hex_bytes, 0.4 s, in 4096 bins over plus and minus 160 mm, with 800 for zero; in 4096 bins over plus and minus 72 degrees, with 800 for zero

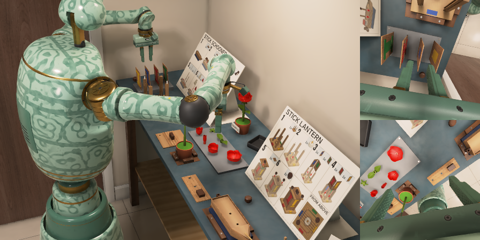R 140 909 1517, 0 100 0, -11 0 -99, 110. L -156 976 2203, 1 100 0, -94 1 -33, 28. Base. Camera 1143, 0 51 86, 100 0 0

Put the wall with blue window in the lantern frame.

8008008008008008000007DE8088037F58047E6BFB800800800
